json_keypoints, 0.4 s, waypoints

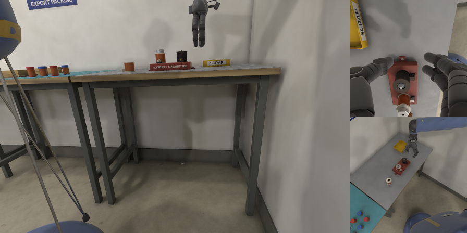R 825 -91 921, 1 0 -100, -87 -50 -1, 63, tips 0 -43 176, 15 42 178, -15 42 178. Base. Camera 107 -602 845, 68 66 -31, 69 -73 -5
{"arm": {"points": [824.3, -91.6, 1040.9, 861.2, -71.0, 921.3, 789.5, -112.0, 920.6], "thumb": [0.0, -43.4, 176.5], "index": [15.2, 41.6, 178.3], "middle": [-15.2, 41.7, 177.9]}, "base": [0.0, 0.0, 0.000]}

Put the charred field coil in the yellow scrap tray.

{"arm": {"points": [809.6, -43.7, 1040.9, 851.4, -44.9, 921.0, 768.4, -42.6, 920.8], "thumb": [0.0, -43.7, 176.5], "index": [15.2, 41.9, 178.2], "middle": [-15.2, 41.9, 177.8]}, "base": [0.0, 0.0, -0.001]}
